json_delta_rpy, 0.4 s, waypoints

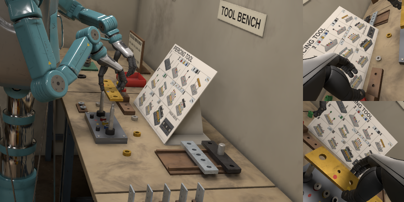R 351 -62 998, 0 0 -100, 98 21 0, 44, tips 15 17 124, 23 77 125, 6 77 125. L 404 232 989, 0 0 -100, -90 44 0, 42, tips 15 -18 124, 24 -75 125, 6 -76 125. Base. Camera 325 -1789 1520, 10 95 -31, 99 -7 12

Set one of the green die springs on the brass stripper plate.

{"right": {"position": {"x": -6.1, "y": 5.9, "z": -7.0}, "rotation": {"roll": 0.1, "pitch": 0.1, "yaw": 0.1}, "grip": 0.30, "thumb": {"thumb_x": 1.0, "thumb_y": 29.0, "thumb_z": -8.0}, "index": {"index_x": -1.0, "index_y": -14.0, "index_z": -3.0}, "middle": {"middle_x": -0.4, "middle_y": -13.9, "middle_z": -4.0}}, "left": {"position": {"x": 46.6, "y": 88.4, "z": -14.2}, "rotation": {"roll": 0.3, "pitch": -0.2, "yaw": 9.7}, "thumb": {"thumb_x": 0.2, "thumb_y": -0.1, "thumb_z": -0.1}, "index": {"index_x": 0.1, "index_y": -0.1, "index_z": 0.6}, "middle": {"middle_x": -0.1, "middle_y": -0.5, "middle_z": 0.5}}, "base": {"forward": -0.1, "left": -0.1, "turn_left": 0.0}}
